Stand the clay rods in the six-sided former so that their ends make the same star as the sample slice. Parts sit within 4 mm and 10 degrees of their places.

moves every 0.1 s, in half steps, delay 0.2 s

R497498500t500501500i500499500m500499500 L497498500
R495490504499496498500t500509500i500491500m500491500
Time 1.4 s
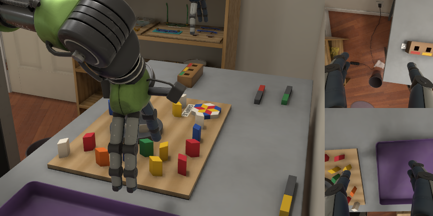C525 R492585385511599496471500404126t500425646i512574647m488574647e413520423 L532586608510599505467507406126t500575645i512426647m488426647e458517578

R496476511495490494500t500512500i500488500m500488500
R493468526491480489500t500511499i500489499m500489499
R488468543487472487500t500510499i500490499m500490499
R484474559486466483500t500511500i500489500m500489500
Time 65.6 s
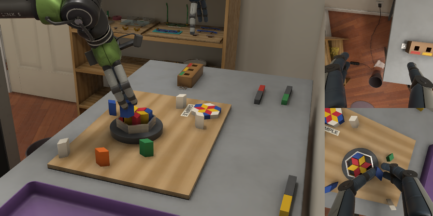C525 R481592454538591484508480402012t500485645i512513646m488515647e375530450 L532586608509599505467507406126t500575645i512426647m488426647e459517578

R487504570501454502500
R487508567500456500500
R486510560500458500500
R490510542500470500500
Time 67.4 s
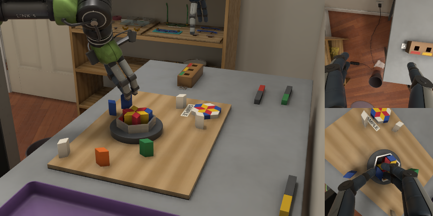C525 R479595474540591502550480416012t500485645i512513646m488515647e379530450 L532586608509599505467507406126t500575645i512426647m488426647e459517578

R499522498
R497522500
R497514500500500500500
hold
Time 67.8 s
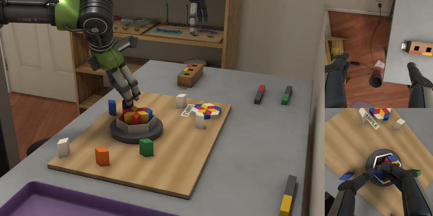C525 R479599473541591502550479416012t500485645i512513646m488515647e381530450 L532586608509599505467507406126t500575645i512426647m488426647e459517578

hold
hold
Rt500501500
Rm500499500
Rt500499500i500501500m500501500
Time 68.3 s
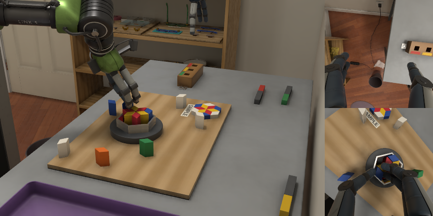C525 R479601474541591502550479416012t500485645i512513646m488515647e381530450 L532586608509599505467507406126t500575645i512426647m488426647e459517578

Rt500498500i500503500m500502500
Rm500502500
hold
Rt500499500i500502500
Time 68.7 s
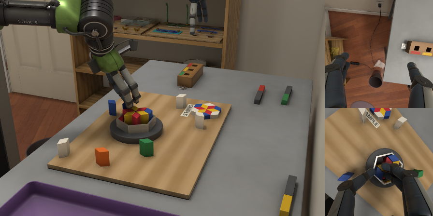C525 R479601474540591502550479416015t500483645i512515646m488516647e381530450 L532586608509599504467507406126t500575645i512426647m488426647e459517578

R497480500t500499500i500502500m500501500
R496464501500504500500t500496501i500505501m500504500
R487466513502516496500
R477480529502530493500t500497500i500503500
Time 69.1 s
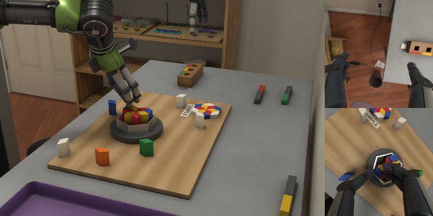C525 R479599474540591502550479416018t500482645i512517646m488518647e381530450 L532586608509599505467507406126t500575645i512426647m488426647e459517578

R465496543502540490500t500498500
R459504554503544488500
R452512562504546486500
R450520563503546485500
